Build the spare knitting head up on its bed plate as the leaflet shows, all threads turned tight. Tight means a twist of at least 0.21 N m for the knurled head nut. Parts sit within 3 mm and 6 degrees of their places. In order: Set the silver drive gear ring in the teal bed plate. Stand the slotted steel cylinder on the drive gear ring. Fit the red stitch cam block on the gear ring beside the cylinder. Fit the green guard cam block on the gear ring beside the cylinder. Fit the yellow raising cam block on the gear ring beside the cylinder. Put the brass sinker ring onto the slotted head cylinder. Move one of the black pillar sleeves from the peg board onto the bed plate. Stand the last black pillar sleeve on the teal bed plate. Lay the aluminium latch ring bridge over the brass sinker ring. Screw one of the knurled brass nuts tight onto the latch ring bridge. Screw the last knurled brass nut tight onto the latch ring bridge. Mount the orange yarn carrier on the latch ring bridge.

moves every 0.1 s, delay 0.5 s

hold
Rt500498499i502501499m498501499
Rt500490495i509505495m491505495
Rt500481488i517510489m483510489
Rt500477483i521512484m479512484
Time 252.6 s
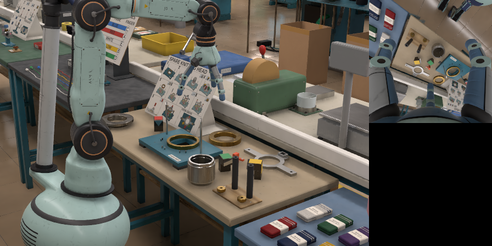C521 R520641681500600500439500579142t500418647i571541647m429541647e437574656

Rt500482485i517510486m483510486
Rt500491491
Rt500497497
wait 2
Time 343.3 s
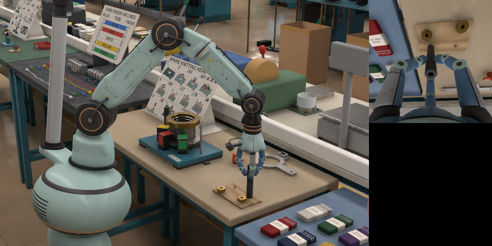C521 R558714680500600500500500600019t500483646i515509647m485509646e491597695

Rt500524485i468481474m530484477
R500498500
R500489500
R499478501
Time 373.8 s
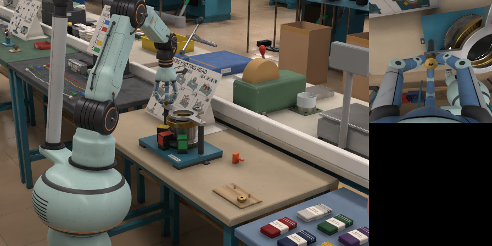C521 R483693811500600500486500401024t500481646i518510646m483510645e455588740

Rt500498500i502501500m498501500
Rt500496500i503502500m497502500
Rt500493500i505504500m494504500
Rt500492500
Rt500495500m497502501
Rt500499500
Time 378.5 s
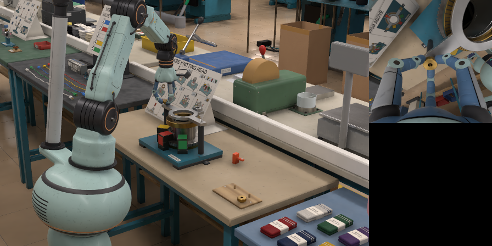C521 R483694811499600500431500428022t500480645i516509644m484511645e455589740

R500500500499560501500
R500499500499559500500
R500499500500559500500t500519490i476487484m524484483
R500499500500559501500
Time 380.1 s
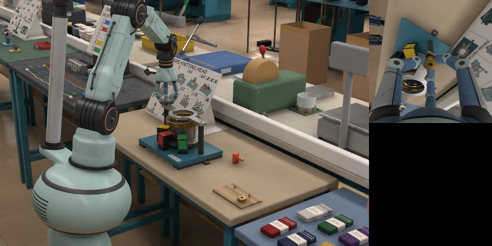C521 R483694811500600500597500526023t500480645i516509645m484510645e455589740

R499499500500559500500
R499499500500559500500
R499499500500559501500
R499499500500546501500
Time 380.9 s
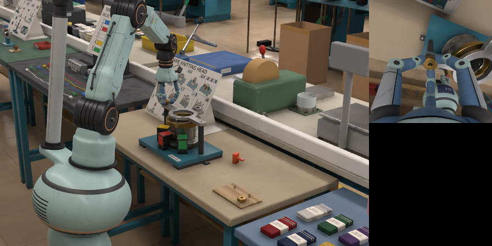C521 R483694811499600500505500400023t500480645i516510645m484510645e455589740

R500498500t500509496i487494494m512491494
Rt500501500i499500500m501500500
R499497500500486500500t500498500i502501500m498501500
R499497500500463500500t500496500i503502500m497502500
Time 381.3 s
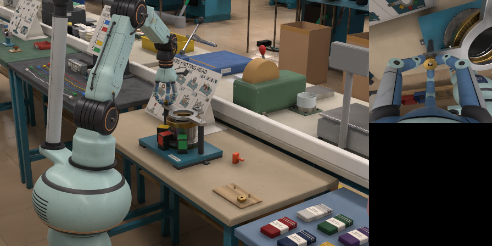C521 R483694811500600500484500401023t500480645i516510645m483510645e455589740

R500498500500447500500i503501499
R500500500500442500500
R500501500500441500500m499501500
R500500500500441500500t500498500i503502501m497501500
R500500500500440500500t500498501m497502501
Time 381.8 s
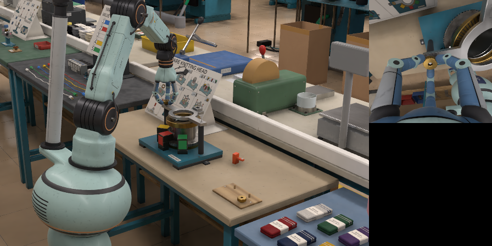C521 R483693811500600500511500401029t500477645i519512646m481511645e455588740

R500500500500441500500t500497501i503502501m497502501
R500500500500441500500i502501501m498501501
R500500500500441500500
R500500500500442500500m499500500
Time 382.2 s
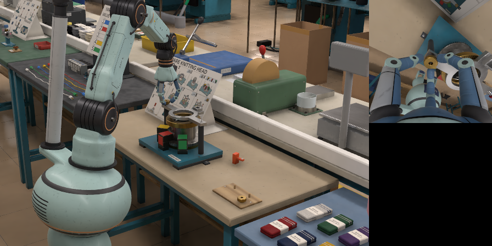C521 R483693811500600500584501446033t500475645i521512645m479512646e455588740

R500500500500442500500i501500500
R500500500501441500500
R500500500501440500500
R501500500500441499500
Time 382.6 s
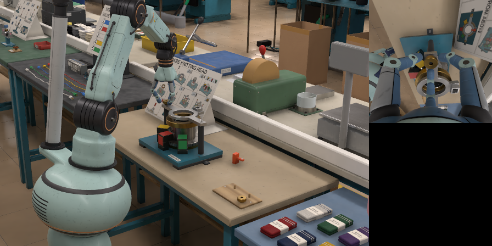C521 R483693811499600500595500532039t500472646i524514646m476514647e455588740

R501500500500442499500
R500500500500441500500
R500500500500441500500
R500500500500441499500
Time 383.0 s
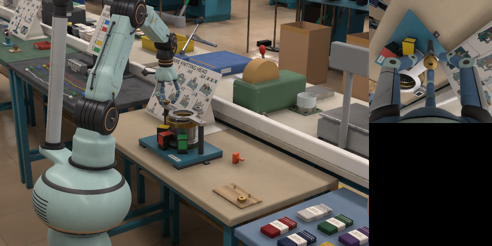C521 R483693811499600501534500594040t500472646i525514646m476514647e455588740

R500500500500441499500
R500500500500440500500
R500500500500440500500
R500500500500442499500
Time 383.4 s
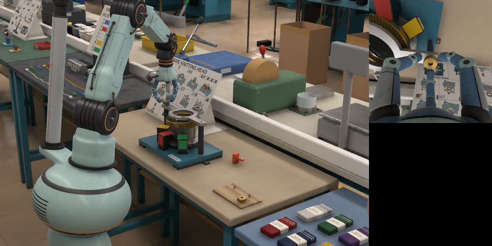C521 R483693811499600501458499591040t500472646i525514646m476514647e455588740

R499500500500441499500
R499501500500440500500t500502499i497498499m503498499
R500502500500441500500t500509497i489494495m512493495
R501502500500455500500t500504500i496498500m504498500
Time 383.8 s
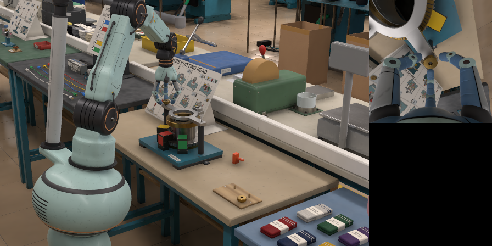C521 R483693811499600500403499523040t500472646i525514646m476514647e455588740

R500501500500478500500t500502501m502499501
R500501500501508500500t500500501i500499500m502500500
R500501500500537500500t500513495i484490492m517490492
R500500500500554500500t500523488i472484482m528484481
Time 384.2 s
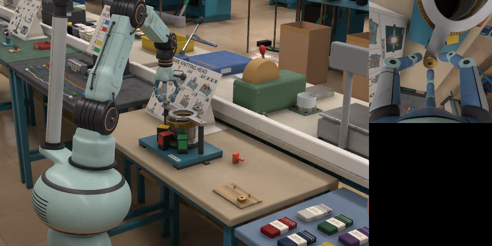C521 R483693811499600500421499439037t500473646i523513646m477513646e455589740

R500499500500559500500t500525486i471484480m529482478
R500499500500559500500t500523488i472486482m527482480
R501499500500559501500t500522488i473487483
R500499500500559501500i474487483m526482481
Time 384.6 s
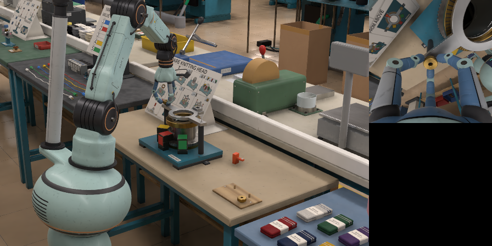C521 R483694811499600500431500428028t500477646i519511645m482511645e455589740

R500499500500560500500t500521489i475487484m525482482
R500499500499560500500t500520489m524482482
R500499499500560501500t500520490i475488485
R500499499500560501500m524482483
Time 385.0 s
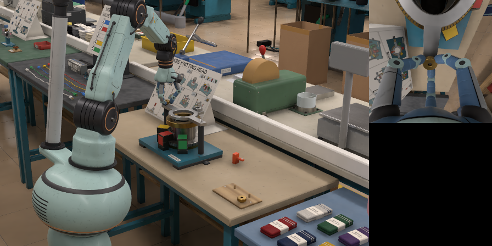C521 R483694811500600500400500507022t500480645i517508644m485511645e455589740

R500499499500559500500i476488485
R500499499500558500500
R500499499500560501500t500519490m523482483
R500499499500559501500t500518491i477488486
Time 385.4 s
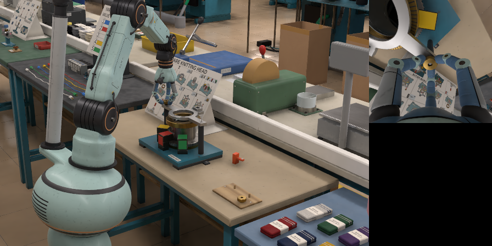C521 R483694811500600500443500582022t500480645i516509644m484511645e455589740

R500499499499558500500
R499499499499559500500i477489486m523482484
R499499499500559501500
R499499499501559501500m522483484
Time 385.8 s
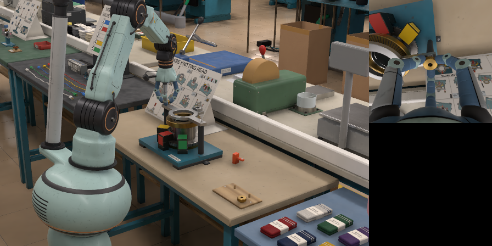C521 R483694811500600501529499596023t500480645i516509644m484511645e455589740

R499499499500559500500t500517491i478489486
R499499499500559500500
R499499500500559500500
R499498500500560501500
